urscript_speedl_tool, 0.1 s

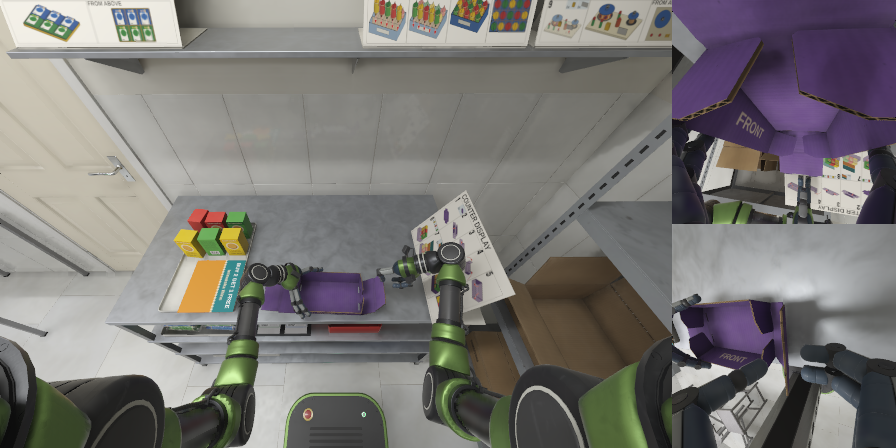R 178 784 386, -42 91 4, 91 42 -1, 31, tips 0 -25 129, 12 24 131, -12 24 131. L -79 852 377, 69 70 -20, 27 1 96, 126, tips 0 95 133, 12 -91 135, -12 -82 141. Base. Head 0 50. Camera 1749, 0 77 64, 100 0 0

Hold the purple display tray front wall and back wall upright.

speedl(in_tool([-0.005, 0.088, 0.048, 0.07, 0.00, 0.02]), a=5) # right
rq_move(190) # right
set_thumb([0.000, 0.000, 0.000]) # right
set_index([0.000, 0.000, 0.000]) # right
set_middle([0.000, 0.000, 0.000]) # right
speedl(in_tool([0.011, -0.001, 0.008, 0.00, 0.00, 0.00]), a=5) # left
rq_move(0) # left
set_thumb([0.000, 0.024, -0.021]) # left
set_index([0.000, -0.010, -0.007]) # left
set_middle([0.000, -0.013, -0.012]) # left
set_base([0.000, 0.000, 0.00])
set_head([0.00, 0.00])
